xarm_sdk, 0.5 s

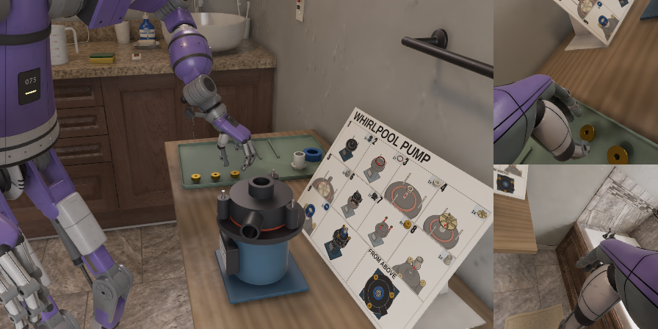R 392 -344 222, 0 0 -100, 100 0 0, 96, tips 15 -12 123, 21 106 124, 4 106 125, -13 107 122. L 310 386 46, 0 0 -100, -99 -17 0, 37, tips 15 -21 124, 23 -73 125, 6 -73 125, -10 -40 66. Base. Camera 828 -572 596, -40 80 -45, 89 45 1
right.set_servo_cartesian([391.8, -344.5, 221.7, -180.0, 0.0, 90.0])
right.set_gripper_position(850)
right.move_thumb(15.0, -12.0, 123.1)
right.move_index(21.1, 105.6, 124.2)
right.move_middle(4.0, 106.3, 125.3)
right.move_ring(-12.5, 106.7, 121.6)
left.set_servo_cartesian([309.7, 386.1, 46.0, 179.8, -0.2, -80.2])
left.set_gripper_position(329)
left.move_thumb(15.0, -20.8, 124.1)
left.move_index(23.5, -72.8, 125.2)
left.move_middle(6.1, -73.2, 125.0)
left.move_ring(-9.7, -40.3, 66.3)
base.move(0.0, 0.0, 0.0)

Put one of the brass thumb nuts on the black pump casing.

right.set_servo_cartesian([391.4, -344.5, 221.7, -180.0, 0.0, 90.0])
left.set_servo_cartesian([310.0, 383.3, 20.1, 179.8, 0.2, -79.7])
left.set_gripper_position(332)
left.move_thumb(15.1, -20.5, 124.1)
left.move_index(23.5, -73.0, 125.2)
left.move_ring(-9.8, -39.9, 66.2)
base.move(0.0, 0.1, 0.0)
